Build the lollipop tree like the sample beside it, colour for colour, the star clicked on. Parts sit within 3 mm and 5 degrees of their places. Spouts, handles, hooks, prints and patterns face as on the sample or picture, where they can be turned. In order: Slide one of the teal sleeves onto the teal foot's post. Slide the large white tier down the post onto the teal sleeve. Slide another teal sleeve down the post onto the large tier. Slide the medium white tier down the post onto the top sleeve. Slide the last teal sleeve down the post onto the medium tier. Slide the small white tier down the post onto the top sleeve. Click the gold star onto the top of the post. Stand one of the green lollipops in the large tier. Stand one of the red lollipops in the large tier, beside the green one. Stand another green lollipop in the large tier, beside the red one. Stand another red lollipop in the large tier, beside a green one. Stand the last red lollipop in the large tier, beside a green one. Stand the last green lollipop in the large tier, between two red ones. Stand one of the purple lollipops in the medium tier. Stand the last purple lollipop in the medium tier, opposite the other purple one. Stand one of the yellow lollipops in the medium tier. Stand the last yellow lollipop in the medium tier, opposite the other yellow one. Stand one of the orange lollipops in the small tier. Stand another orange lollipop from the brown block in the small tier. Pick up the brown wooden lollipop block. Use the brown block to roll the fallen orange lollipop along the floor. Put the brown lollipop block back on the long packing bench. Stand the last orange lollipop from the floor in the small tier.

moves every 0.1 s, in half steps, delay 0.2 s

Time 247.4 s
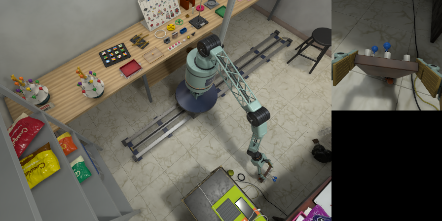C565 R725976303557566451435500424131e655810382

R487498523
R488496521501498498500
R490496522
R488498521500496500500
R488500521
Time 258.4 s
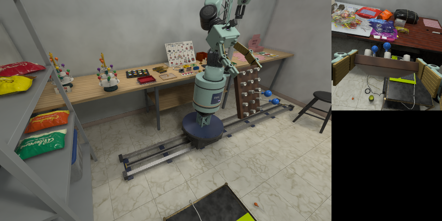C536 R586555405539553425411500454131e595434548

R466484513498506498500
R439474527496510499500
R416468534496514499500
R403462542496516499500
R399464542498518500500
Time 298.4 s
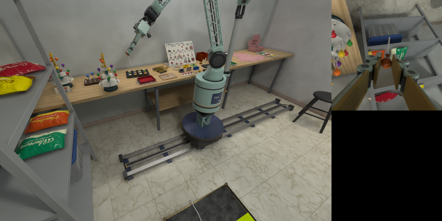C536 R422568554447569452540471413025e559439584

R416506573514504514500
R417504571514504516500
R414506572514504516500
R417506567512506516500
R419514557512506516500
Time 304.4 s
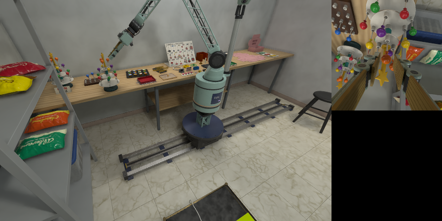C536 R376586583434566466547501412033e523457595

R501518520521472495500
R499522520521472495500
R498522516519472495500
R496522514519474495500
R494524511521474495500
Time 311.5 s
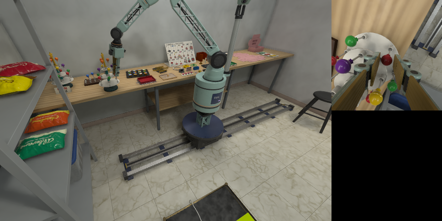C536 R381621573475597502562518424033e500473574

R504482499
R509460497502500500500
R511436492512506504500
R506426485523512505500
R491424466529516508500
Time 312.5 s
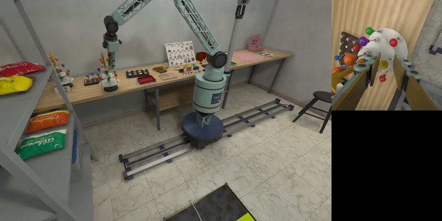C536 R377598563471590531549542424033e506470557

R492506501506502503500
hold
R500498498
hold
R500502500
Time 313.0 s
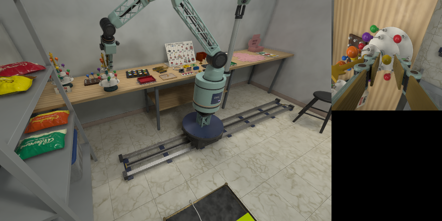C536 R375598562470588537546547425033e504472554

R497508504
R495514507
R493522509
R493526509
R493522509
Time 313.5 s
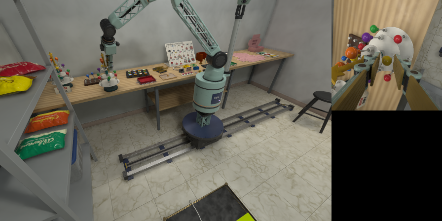C536 R374601563470588537546547425033e503473554

R495514507
R497504506
R497500504
R497498506
R497498506
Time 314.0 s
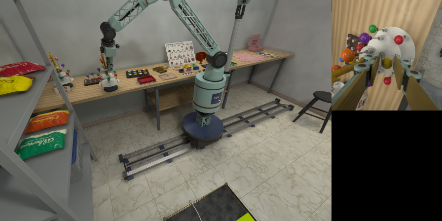C536 R373604565470588537546547425033e501475555

hold
hold
R500502498
R503502496
R503502496
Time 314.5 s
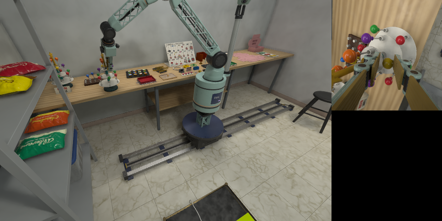C536 R373604566469588537546547425033e501475555

hold
hold
R503488494
R508474487
R518458476
R526448463
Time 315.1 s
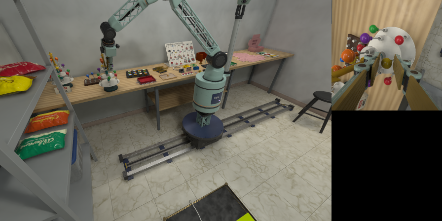C536 R373603564469588537546547425033e502473555

R534444448
R537446441
R532458446
R527466455
R517478470
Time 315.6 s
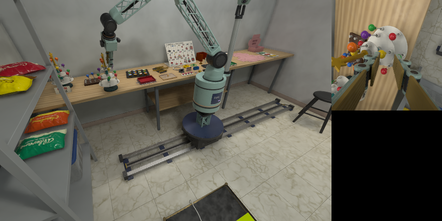C536 R381589552469588537546548425033e512466550

R511486481
hold
R500500498500500500500
hold
hold
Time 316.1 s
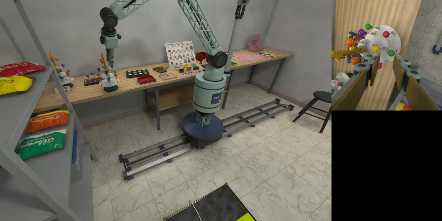C536 R385585547469588537546548425033e515465548

B500499500
B500492500
B500480500
B500466500
B500454500
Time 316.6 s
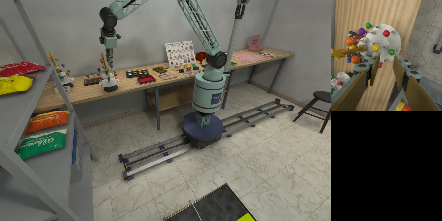C536 R382585545468588537546548425033e512464546

B500446500
B500443500
B500444499
B500449499
B500458500
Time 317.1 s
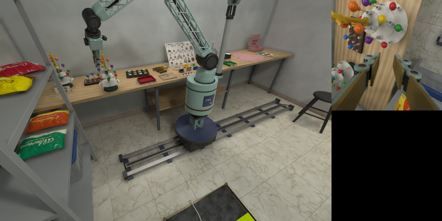C536 R356585533469588537546548425033e487465535

B500471500
B500485500
hold
hold
hold
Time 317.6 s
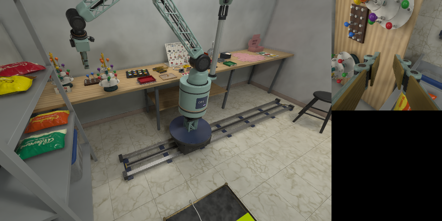C536 R344585528470588537546548425033e474465529

hold
hold
R499498506499498496500
R500498516497494491500
R499500536494488483500
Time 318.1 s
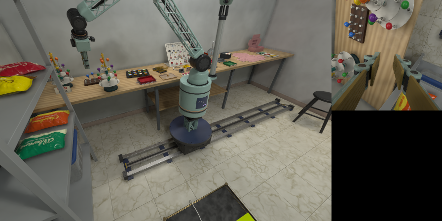C536 R344585528470588537547547425033e474465529

R498504552493484477500
R495508562492482473500
R497508564490480470500
R496510566490480470500
R497512564492480473500
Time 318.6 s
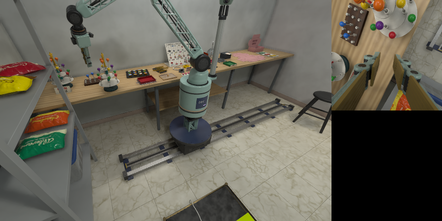C536 R344586541484595528566531432033e467468539

R497518560492480473500
R500522557492482471500
R503528549492482471500
R504534539494482473500
R506534529495484477500
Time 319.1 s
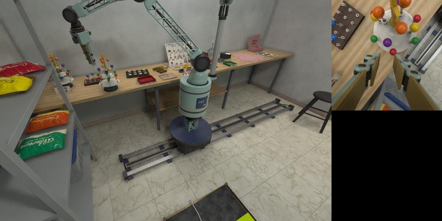C536 R343590557505598518583506444033e453480550

R505532519497488481500
R505524509498492486500
R503518505499494492500
hold
R502502502500500498500
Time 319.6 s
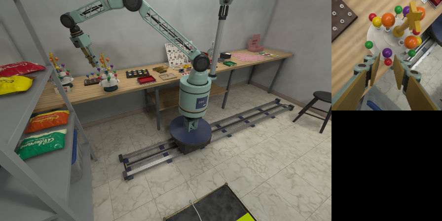C536 R344597562519597516588491453033e444490553

hold
hold
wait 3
R502500500
hold
hold
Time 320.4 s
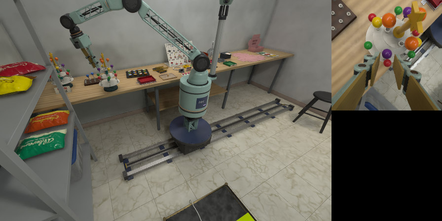C536 R345598562519597516588490453033e444490553

hold
R502508500
R504516503
R503524505
R503526505
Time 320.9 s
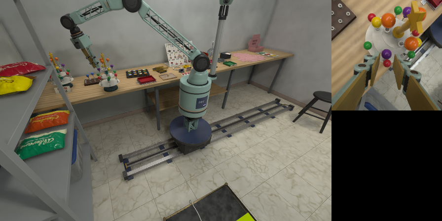C536 R345599562519597516588490453033e444490553

R504524503
R504516503
R504506501
R504500499
R505498497
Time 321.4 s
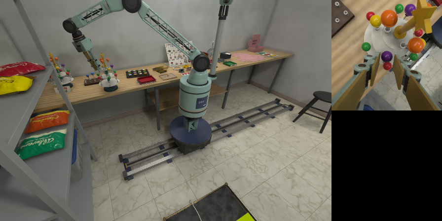C536 R346604563520597516588490453033e443491554

R506500499
R504500501
hold
R496500501
R495500503
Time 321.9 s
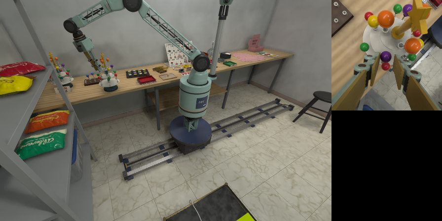C536 R347604563519597516588490453033e444489554

hold
hold
R498500500
hold
R500498500
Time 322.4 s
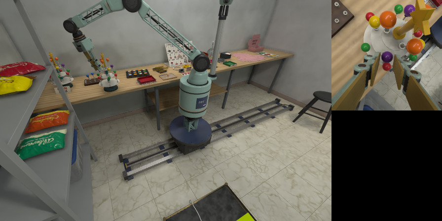C536 R347604563519597516588490453033e444490554

R498480498
R490464497500502502500
R474458508496508499500
R460468526492516497500
R448498549490520497500
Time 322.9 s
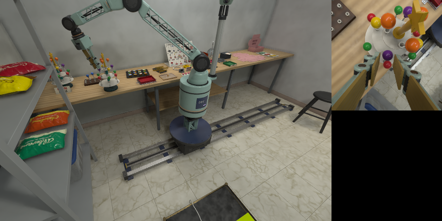C536 R345599563519597515587491452033e444490554

R451524557490520497500
R462554553490520497500
R480570539490520497500
R495568521492516499500
R504556511496512499500
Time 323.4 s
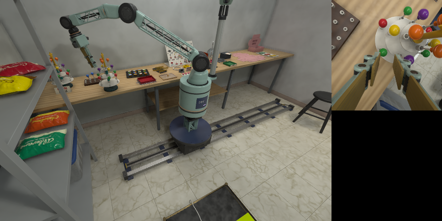C536 R334603574524597503577483439033e432506564

R506536501498508500500
R502520500
R502508500500502502500
hold
hold
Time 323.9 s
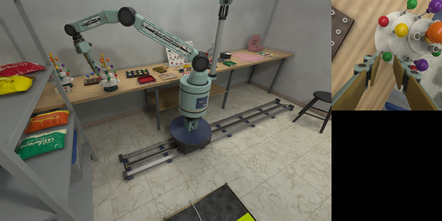C536 R335614577525597498571480433033e429511569

R500500500
hold
R502508500
R504518499
R506526499
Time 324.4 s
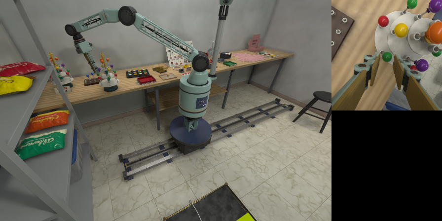C536 R335615577524597498572481433033e430511569

R506526499
R506522501
R504516501
R500506502
R497502504
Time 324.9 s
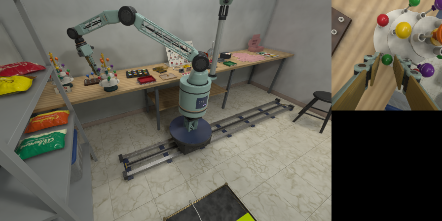C536 R336621576524597498571481433033e430511569

R495500505
R493500505
hold
hold
R502500498
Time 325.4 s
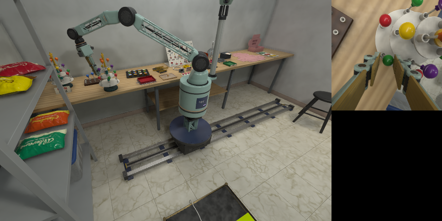C536 R335621577524597498572481433033e429512570

R505500497
hold
R500498498
hold
hold
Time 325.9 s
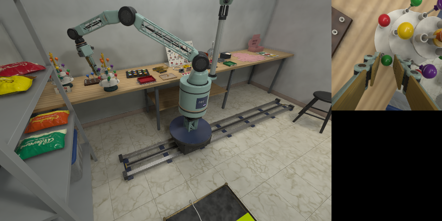C536 R336621577524597498572481433033e430511570

R496482501
R492462501500502500500
R488442502500514498500
R488436502500526498500
R491434505502532498500
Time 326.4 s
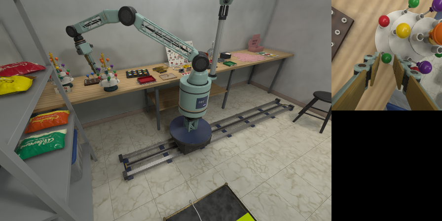C536 R334613577524597497569481430033e430511570

R497430506502536498500
R505430507502538498500
R515432508503536496500
R527434510503536496500
R534442513503536496500
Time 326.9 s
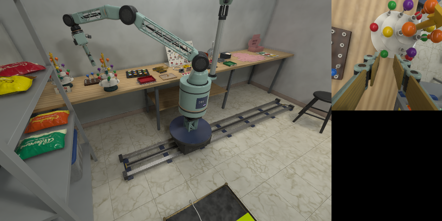C536 R334595579523597492543483411033e432508573

R546442515502536498500
R546450515502534498500
R543464512500530498500
R531480507500524498500
R520494503500516498500
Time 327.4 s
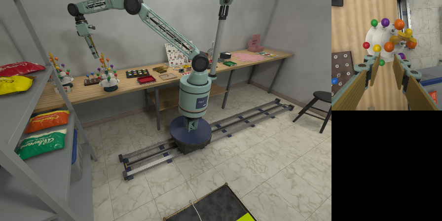C536 R344582582521597488515484402033e442494576

R508502501502510498500
hold
hold
hold
R502500500
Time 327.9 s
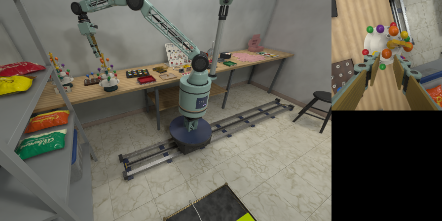C536 R348581582520597486503485401033e447488577

hold
R500502500
R500508498
R503516496
R507524497
R507528497
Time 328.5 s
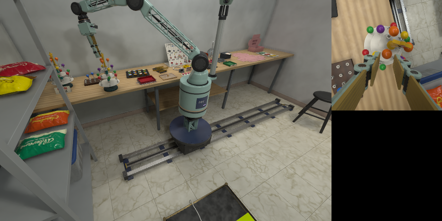C536 R348582582520597486504485401033e447488577

R505524497
R503514496
R503506496
R501500496
R499498494
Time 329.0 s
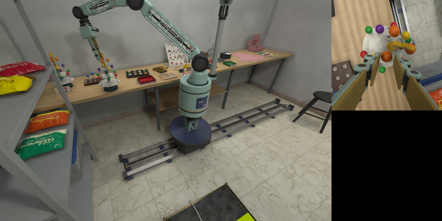C536 R349588581521597486504485401033e447487576

R499500492
hold
hold
R499500504
R499500506
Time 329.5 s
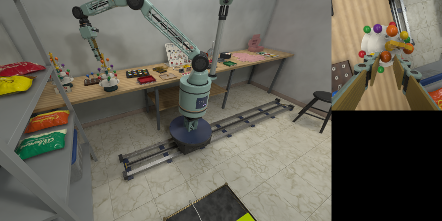C536 R349588580520597486504485401033e447487575

hold
hold
hold
R497482504
R495460505
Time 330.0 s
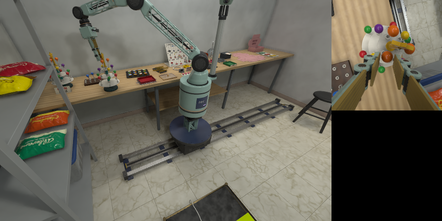C536 R349588581520597486504485401033e447487576

R501440508503502505500
R511432510508502511540
R525422520510502516540
R534424529512500516540
R537430538512500516540
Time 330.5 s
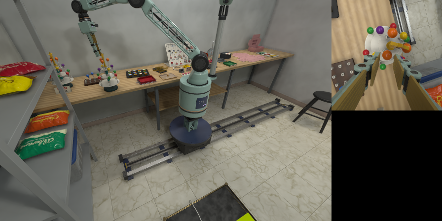C536 R350574583515598489503489401036e456478575

R535434534510502514534
R530444533508502511500
R522458526507500507500
R516472516505500505500
R509484509506500503500
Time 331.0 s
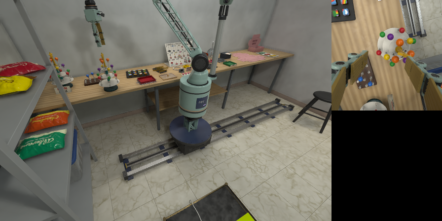C536 R358559591503600497503497400090e472464575

hold
R500498500
hold
hold
hold
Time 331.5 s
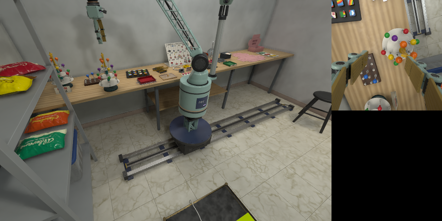C536 R361554594500600500503500400090e477460574

hold
hold
hold
hold
hold
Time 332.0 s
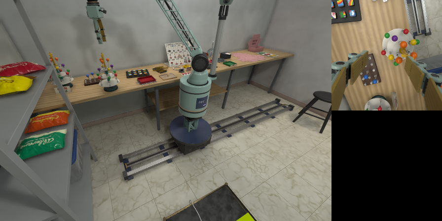C536 R361554594500600500503500400090e477461574

hold
hold
hold
hold
hold
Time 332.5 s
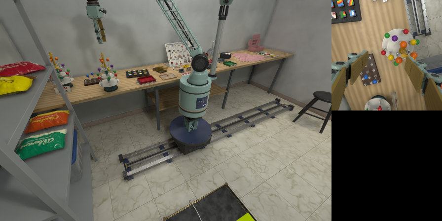C536 R361554594500600500503500400090e477461574

done
